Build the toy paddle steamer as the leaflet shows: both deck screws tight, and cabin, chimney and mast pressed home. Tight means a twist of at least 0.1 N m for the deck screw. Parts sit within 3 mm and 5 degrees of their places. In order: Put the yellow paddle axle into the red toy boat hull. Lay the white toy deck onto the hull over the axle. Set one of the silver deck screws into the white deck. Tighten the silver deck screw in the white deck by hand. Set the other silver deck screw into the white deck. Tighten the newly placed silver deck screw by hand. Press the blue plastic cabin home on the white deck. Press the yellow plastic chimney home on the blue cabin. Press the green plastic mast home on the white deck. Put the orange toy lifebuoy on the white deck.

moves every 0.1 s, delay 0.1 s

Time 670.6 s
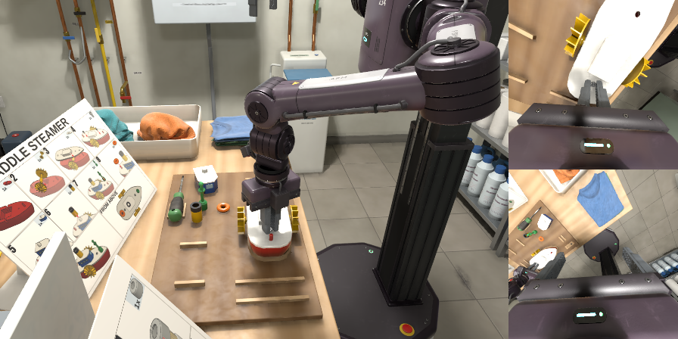C533 R507548524500600500547500588110e563476579 L509636403501600500589499546009e567541366

hold
L501499502500512501500
L501499502500533501500e497496500
L501499501500547500500
L501499501500551500500
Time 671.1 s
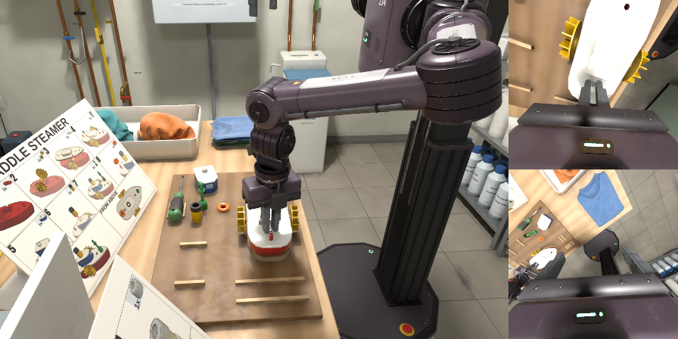C533 R507548524500600500547500588110e563476579 L509636403500600500597500524009e567541366

L501499501500552500500
L501499501500552500500e497495502
L501499501500551500500
L501499501500552500500
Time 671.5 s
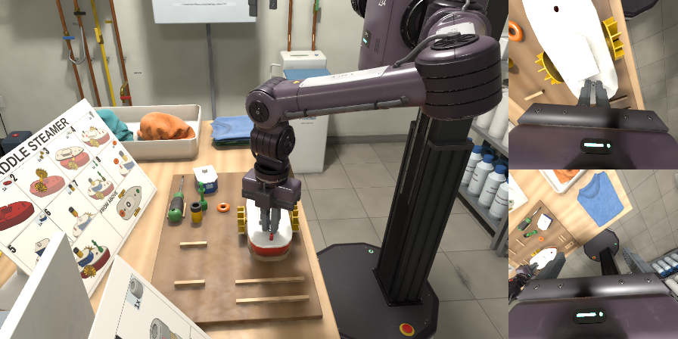C533 R507548524500600500547500588110e563476579 L509637403500600500586500448009e567539366

L501499501500552500500
L501499501500552500500
L501499501500552500500e496495502
L501499501500552500500
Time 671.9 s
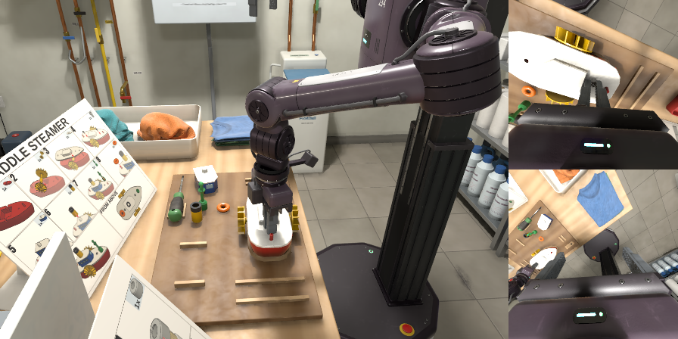C533 R507548524500600500547500588110e563476579 L509637403500600500523500403009e566538367

L501499501500552500500
L501500501500551500500
L501500501500552500500e496496502
L502500500500552500500
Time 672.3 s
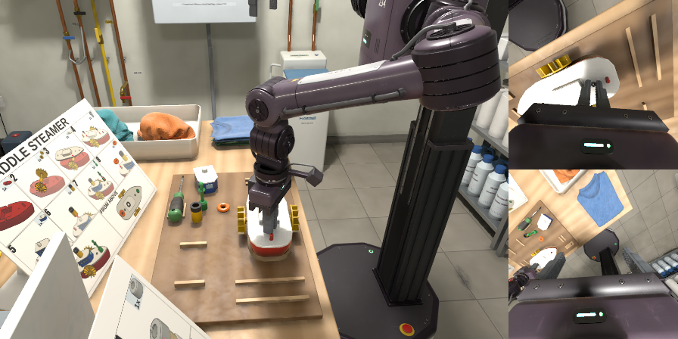C533 R507548524500600500547500588110e563476579 L509637403500600500448500415009e565537367

L502499500500552500500
L501499501500552500500e496495502
L501499501500552500500
L501499501500552500500
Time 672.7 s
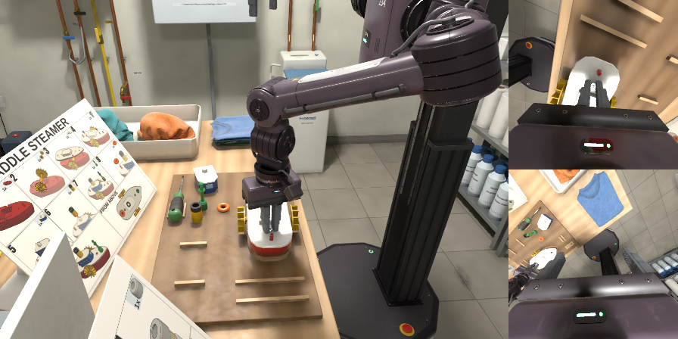C533 R507548524500600500547500588110e563476579 L509637403500600500403500477009e565535367

L502499501500540500500
L502499501500519500500
L501499501500505500500
hold
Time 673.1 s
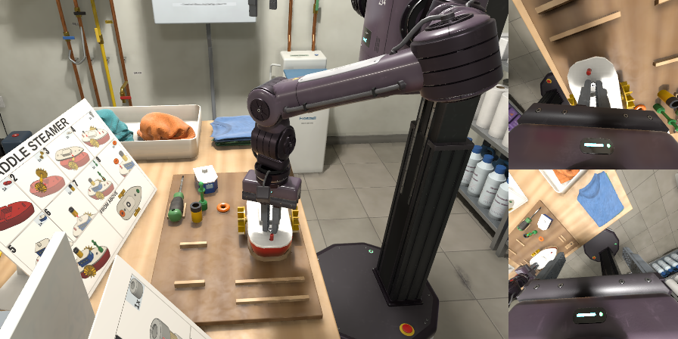C533 R507548524500600500547500588110e562476579 L509637403500600500405500532009e565534367

hold
L501499501500500500515
L501499501500500500508
hold
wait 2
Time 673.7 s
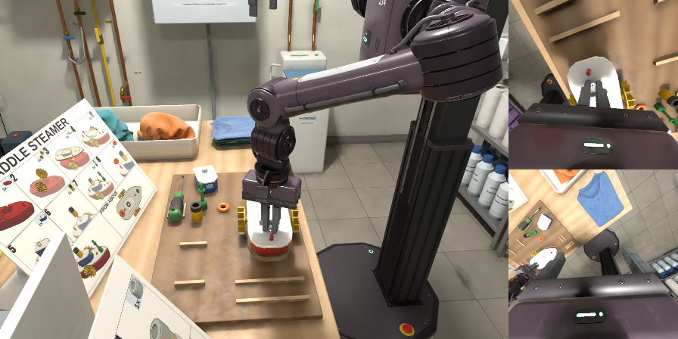C533 R507548524500600500547500588110e562476579 L509637403500600500405500532014e565534367

hold
hold
hold
L501495501
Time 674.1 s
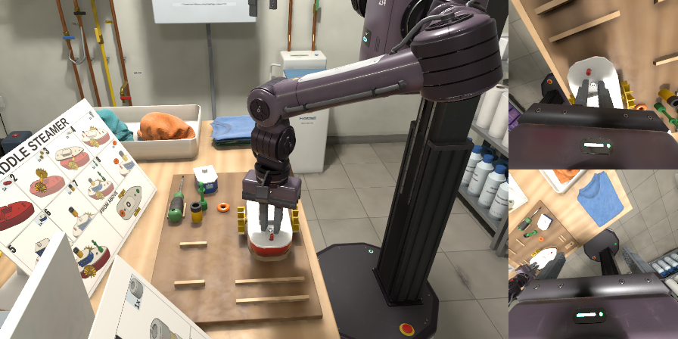C533 R507548524500600500547500588110e562476579 L509637403500600500405500532017e565534367

L501487501e500493501
L501481505500494500500
L502481512500484500500
L503485520500475500500
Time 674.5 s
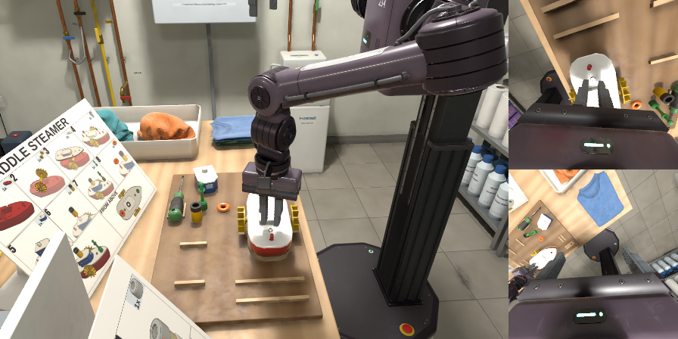C533 R507548524500600500547500588110e563476579 L509631404500600500403500526017e566532367

L504490524500468500500
L504494526500464500500
L504496526500462500500
L503498527500463500500e482498510
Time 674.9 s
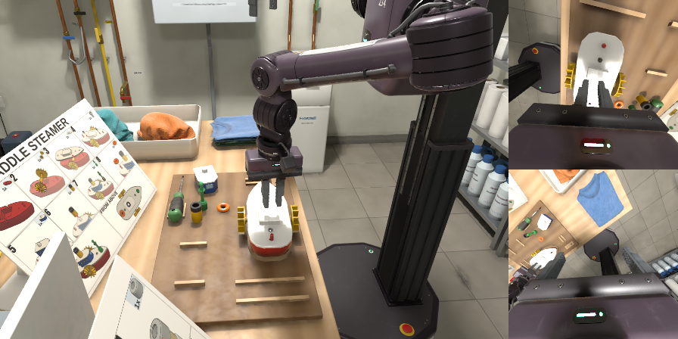C533 R507548524500600500547500588110e563476579 L511627415500600500403500477017e563532369

L503498527500463500500e482498510
L503498527500463500500e482500511
L503500527500463500500e482502511
L503500527500462500500e482503512
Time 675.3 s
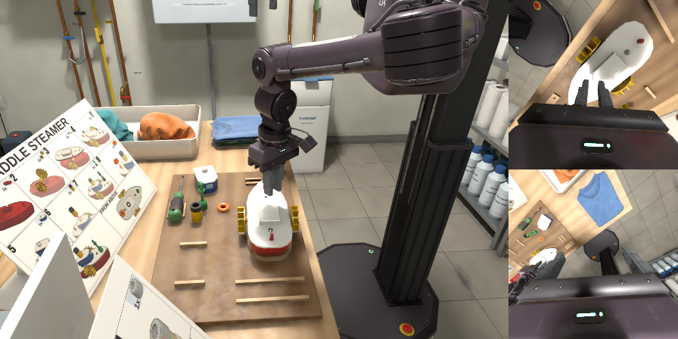C533 R507548524500600500547500588110e563476579 L511627426500600500430500428017e556531373

L504501526500462500500e482503513
L504501526500463500500
L503501526500463500500
L503502526500463500500
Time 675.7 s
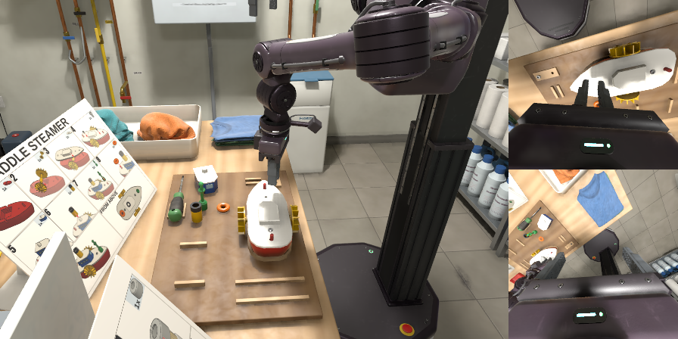C533 R507548524500600500547500588110e563476579 L513628438500600500480500402017e548533378

L502503526500463500500e481498519
L502504526500463500500e481495520
L503503527500462501500e483501518
L504503527500462501500e484507518
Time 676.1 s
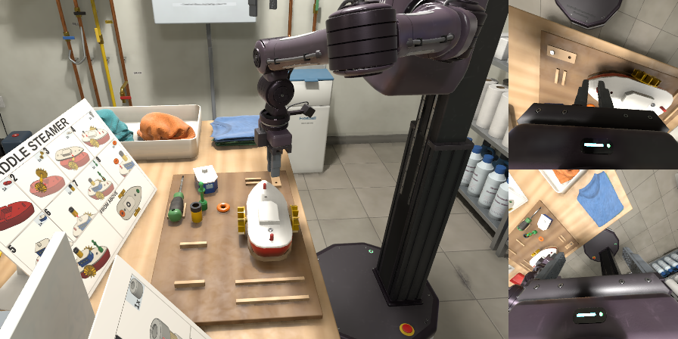C533 R507548524500600500547500588110e563476579 L513629449501600500536499407017e540533386

L503503526500463500500e484500520
L503504525500463500500e484499523
L503505526500463500500e485504523
L504507527500463500500
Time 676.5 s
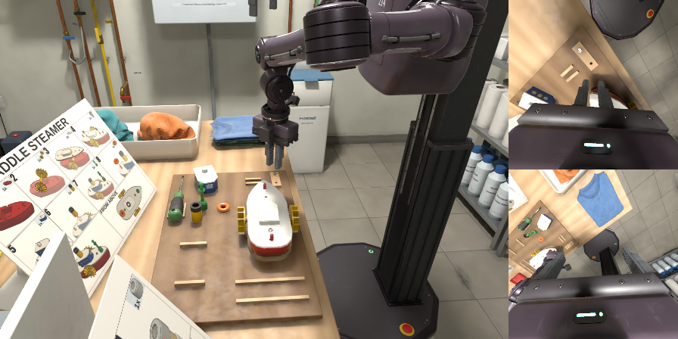C533 R507548524500600500547500588110e563476579 L514631461500600500580500440017e533534394

L503508526500463500500
L503512524500464500500e488505524
L504516521500468501500e489505522
L503516516500477501500e493511516
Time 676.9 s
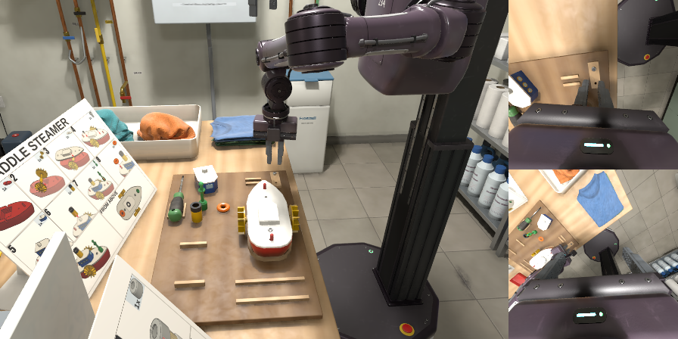C533 R507548524500600500547500588110e563476579 L515636472501600500600499491017e527538405

L502513507501489500500
L501508501
L501504499
L502502499500500500500
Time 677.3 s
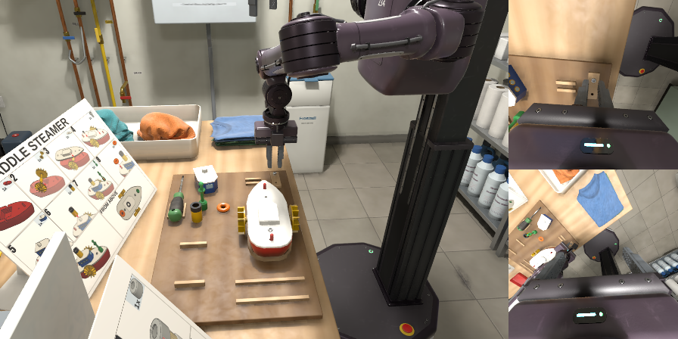C533 R507548524500600500547500588110e563476579 L515641475500600500600500506017e525541409

hold
hold
hold
hold
L501500498
